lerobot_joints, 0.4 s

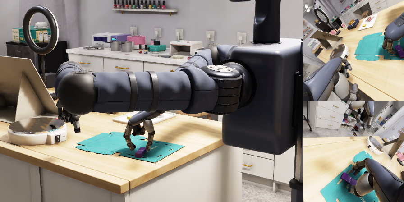R joints 89 19 -101 117 46 -73 84, 449 48 32, 0 0 -100, 91 41 0, 33, tips 15 23 125, 24 71 125, 6 71 126, -10 40 66, -21 39 60. L joints 98 60 -98 105 91 -50 4, 557 221 107, 0 0 -100, -76 66 0, 27, tips 16 -18 106, 16 -76 107, 6 -44 74, -10 -40 66, -22 -39 60. Torso joints 673. Base. Camera -500 1237 538, 59 -78 -23, -80 -60 -2
{"right_j1.pos": 88.8, "right_j2.pos": 18.9, "right_j3.pos": -101.4, "right_j4.pos": 117.3, "right_j5.pos": 46.1, "right_j6.pos": -72.9, "right_j7.pos": 83.8, "right_grip.pos": 35, "right_thumb_x.pos": 14.9, "right_thumb_y.pos": 22.6, "right_thumb_z.pos": 124.7, "right_index_x.pos": 24.0, "right_index_y.pos": 71.3, "right_index_z.pos": 125.5, "right_middle_x.pos": 6.2, "right_middle_y.pos": 70.9, "right_middle_z.pos": 125.7, "right_ring_x.pos": -9.8, "right_ring_y.pos": 39.9, "right_ring_z.pos": 65.7, "right_little_x.pos": -21.2, "right_little_y.pos": 38.9, "right_little_z.pos": 60.0, "left_j1.pos": 97.9, "left_j2.pos": 60.1, "left_j3.pos": -98.4, "left_j4.pos": 104.6, "left_j5.pos": 90.7, "left_j6.pos": -50.3, "left_j7.pos": 4.1, "left_grip.pos": 28, "left_thumb_x.pos": 15.8, "left_thumb_y.pos": -17.8, "left_thumb_z.pos": 106.5, "left_index_x.pos": 16.2, "left_index_y.pos": -76.4, "left_index_z.pos": 107.1, "left_middle_x.pos": 6.4, "left_middle_y.pos": -43.9, "left_middle_z.pos": 74.3, "left_ring_x.pos": -9.8, "left_ring_y.pos": -40.4, "left_ring_z.pos": 65.8, "left_little_x.pos": -21.5, "left_little_y.pos": -38.8, "left_little_z.pos": 60.0, "t1.pos": 672.5, "forward.pos": 0.0, "left.pos": 0.0, "turn_left.pos": 0.0}

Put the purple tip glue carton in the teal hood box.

{"right_j1.pos": 87.1, "right_j2.pos": 18.7, "right_j3.pos": -102.4, "right_j4.pos": 116.7, "right_j5.pos": 43.9, "right_j6.pos": -72.2, "right_j7.pos": 84.3, "right_grip.pos": 35, "right_thumb_x.pos": 14.9, "right_thumb_y.pos": 22.5, "right_thumb_z.pos": 124.7, "right_index_x.pos": 24.0, "right_index_y.pos": 71.4, "right_index_z.pos": 125.5, "right_middle_x.pos": 6.4, "right_middle_y.pos": 70.1, "right_middle_z.pos": 125.8, "right_ring_x.pos": -9.9, "right_ring_y.pos": 39.9, "right_ring_z.pos": 65.8, "right_little_x.pos": -20.9, "right_little_y.pos": 38.9, "right_little_z.pos": 60.1, "left_j1.pos": 97.8, "left_j2.pos": 60.1, "left_j3.pos": -98.4, "left_j4.pos": 104.6, "left_j5.pos": 90.8, "left_j6.pos": -50.3, "left_j7.pos": 4.1, "left_grip.pos": 28, "left_thumb_x.pos": 15.8, "left_thumb_y.pos": -17.8, "left_thumb_z.pos": 106.4, "left_index_x.pos": 16.0, "left_index_y.pos": -76.4, "left_index_z.pos": 107.0, "left_middle_x.pos": 6.4, "left_middle_y.pos": -44.0, "left_middle_z.pos": 74.3, "left_ring_x.pos": -9.8, "left_ring_y.pos": -40.4, "left_ring_z.pos": 65.7, "left_little_x.pos": -21.3, "left_little_y.pos": -38.8, "left_little_z.pos": 60.1, "t1.pos": 672.6, "forward.pos": 0.0, "left.pos": 0.0, "turn_left.pos": 0.0}
